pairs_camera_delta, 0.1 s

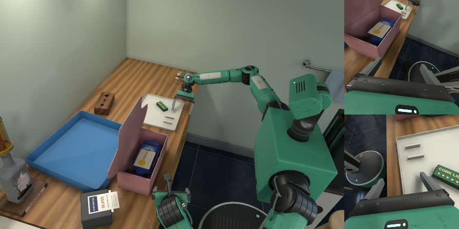R 59 -23 1613, -26 96 -15, -96 -24 11, 103. L -3 299 1003, 0 -2 100, 100 5 0, 110. Base. Camera 995, 11 -78 -62

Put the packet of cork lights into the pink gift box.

R: position x=+0 y=+0 z=+0 grip=+2 | L: position x=+0 y=+0 z=+0 | base forward=+0 left=+0 turn_left=+0.0
